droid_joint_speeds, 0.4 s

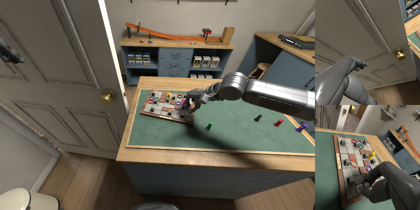R joints 99 66 -95 116 74 -52 32, 486 -225 919, 1 6 -100, 90 43 3, 5, tips 14 35 124, 24 55 126, 6 55 125, -10 43 56, -22 42 51. L joints 120 65 -66 106 -91 103 -140, 427 323 1190, 0 0 -100, -100 0 0, 96, tips 15 12 123, 21 -106 124, 4 -106 125, -13 -107 122, -28 -104 102. Torso joints 238. Base. Camera 122 -12 1329, 70 -10 -70, -13 -99 1

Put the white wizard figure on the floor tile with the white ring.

[-0.03, 0.00, -0.01, -0.01, -0.03, 0.02, 0.01, 1.00, 0.000, 0.000, 0.000, -0.001, -0.002, -0.001, 0.000, 0.000, 0.000, 0.000, 0.000, 0.000, 0.000, 0.000, 0.000, 0.00, 0.00, 0.00, 0.00, 0.00, 0.00, 0.00, 0.00, 0.000, 0.000, 0.000, 0.000, 0.000, 0.000, 0.000, 0.000, 0.000, 0.000, 0.000, 0.000, 0.000, 0.000, 0.000, 0.000, 0.000, 0.000, 0.000]
